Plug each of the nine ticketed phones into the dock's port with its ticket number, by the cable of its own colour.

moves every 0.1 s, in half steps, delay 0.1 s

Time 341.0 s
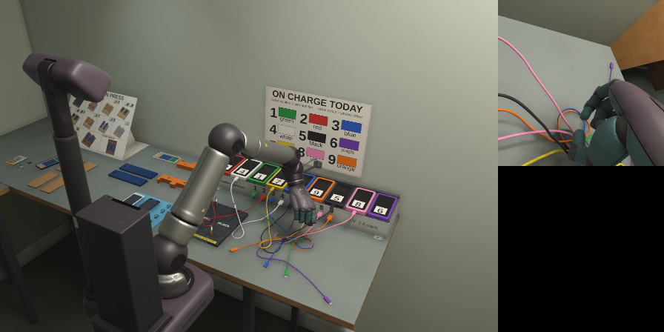C530 R551734544500600501527500404006t517532607i518562608m506543574r490540566l479539560e486638515

R511498382500572500500
R511498382500574500500
R509498382500574502500
R509500382500574502500
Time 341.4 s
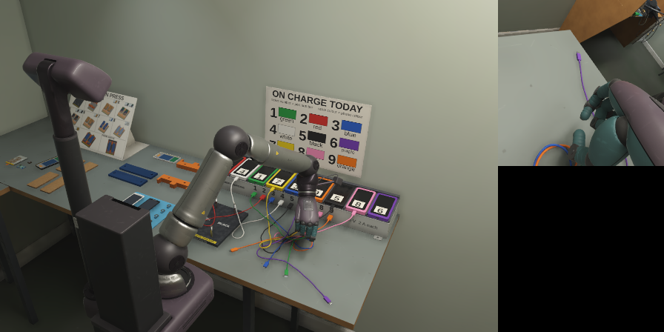C530 R552734527501600501490501401006t517532607i518562608m506543574r490540566l479539560e489638511

R511500382500572502500
R511498382500572500500e536506458
R511498382500572500500e539508454
R511500384500572500500e539510454
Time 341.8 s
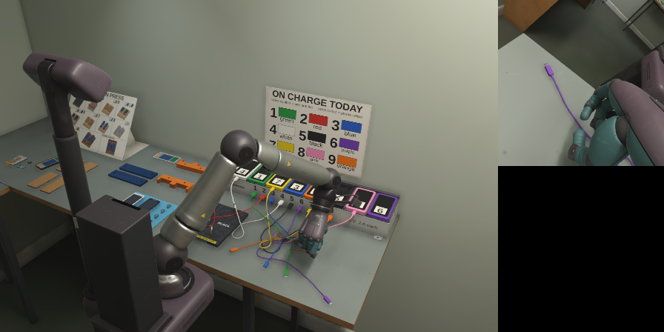C530 R554734507500600500449501414006t517532607i518562608m506543574r490540566l479539560e494638505

R510502390500572502500e538514456
R509512404500564500500e538518460
R506524420500550500500
R505538440500536500500
